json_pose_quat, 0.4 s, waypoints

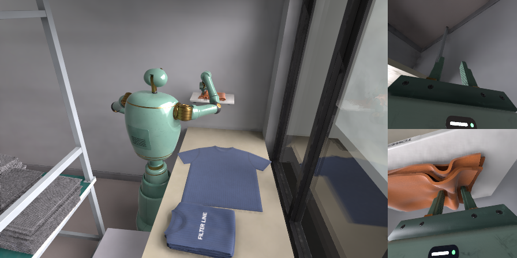R 590 -160 1201, 44 17 -88, -35 94 0, 40. L 353 206 834, 37 -20 -91, 48 88 0, 39. Base. Camera -1191 -948 1877, 79 40 -47, 46 -89 1
{"right": {"position": [0.590, -0.160, 1.201], "rotation": [0.241, -0.172, 0.954, 0.045], "gripper": 0.040}, "left": {"position": [0.353, 0.206, 0.834], "rotation": [0.209, 0.244, 0.946, -0.052], "gripper": 0.039}, "base": [0.000, 0.000, 0.000]}

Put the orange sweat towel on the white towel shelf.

{"right": {"position": [0.589, -0.154, 1.199], "rotation": [0.237, -0.175, 0.955, 0.044], "gripper": 0.050}}
